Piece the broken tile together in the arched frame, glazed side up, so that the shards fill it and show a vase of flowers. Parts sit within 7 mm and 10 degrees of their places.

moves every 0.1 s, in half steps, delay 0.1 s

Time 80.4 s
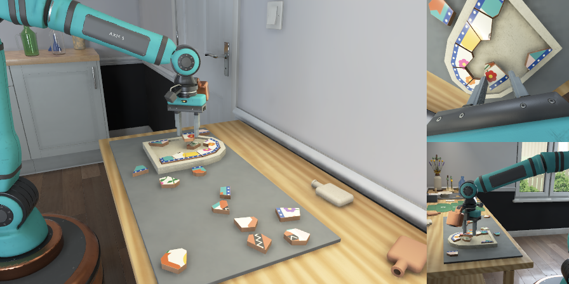C522 R482592490500600499403501525046

R499510534
R499504516500502500500
hold
hold
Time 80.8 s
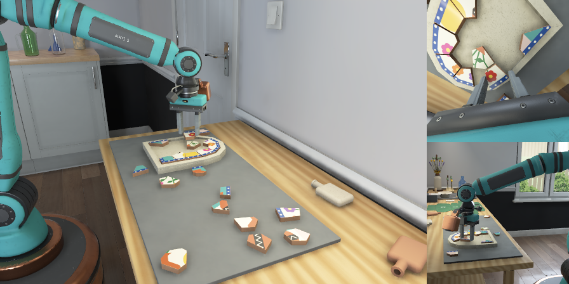C522 R482594498500600500404500528046

hold
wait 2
R498502500500498500500
R498506500500496500500
R498510500
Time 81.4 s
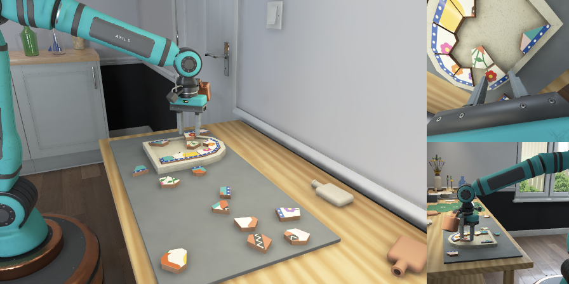C522 R482594499500600500404500528046

R498512500
R498512500
R498512500
R498510498
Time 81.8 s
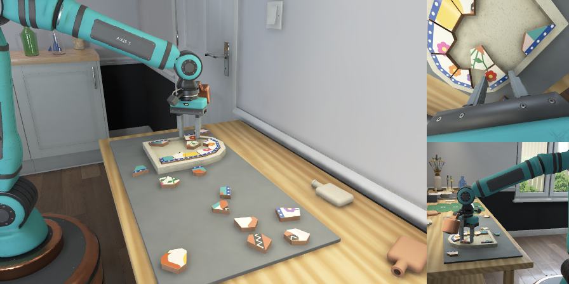C522 R482597499500600500404500526046

R498506498
hold
R498502500
hold
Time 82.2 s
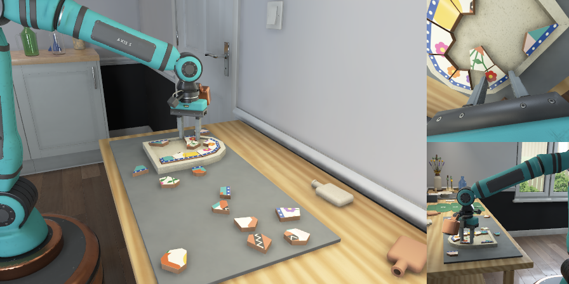C522 R482598499500600500404500526046

hold
hold
R498498500500500498510
R498498500500500498505
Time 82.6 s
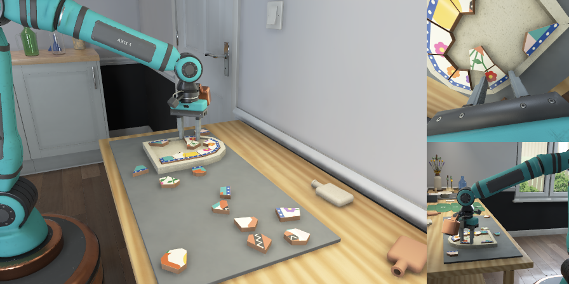C522 R482598499500600500404500526046

hold
hold
hold
R498490500
R498480498
